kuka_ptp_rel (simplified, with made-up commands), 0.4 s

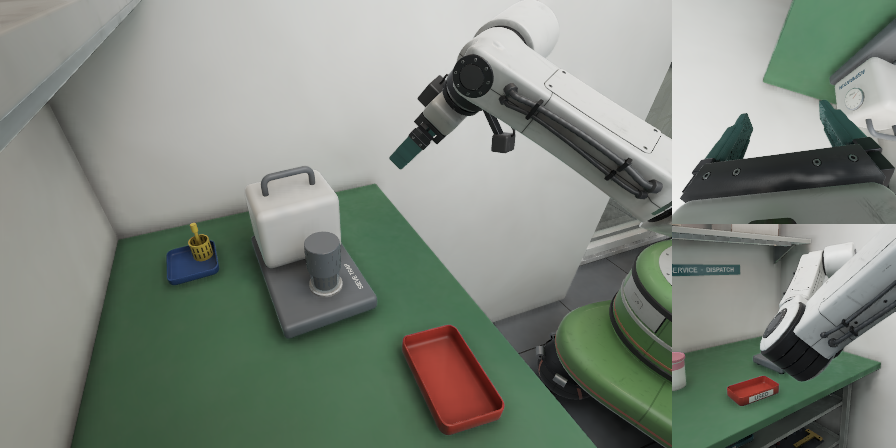R joints -1 44 66 101 -54 -77 -3, 615 -476 189, -4 -63 -78, 97 18 -19, 94. Torso joints 454. Base. Camera 1085 -91 466, -48 -64 -60, -78 63 -5

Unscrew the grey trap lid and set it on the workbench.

PTP_REL {A1 -0.71, A2 4.73, A3 3.07, A4 -3.03, A5 4.01, A6 2.36, A7 28.33}
